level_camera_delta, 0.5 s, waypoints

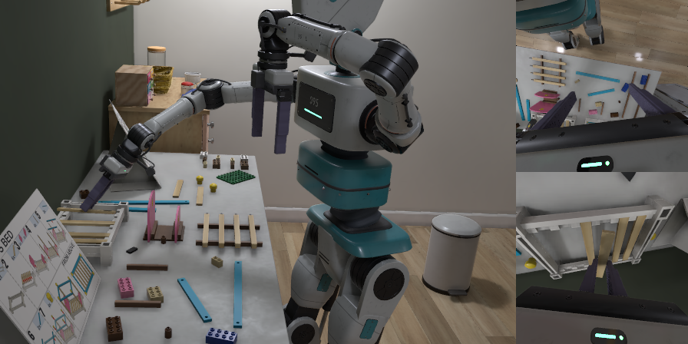R -462 663 1515, -57 79 -21, -5 -30 -95, 21. L 44 354 1246, 0 100 0, 37 0 -93, 128. Base. Camera 772, 2 33 94, 100 -6 0

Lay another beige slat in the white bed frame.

R493524483506487509479 L500500500 B500500500
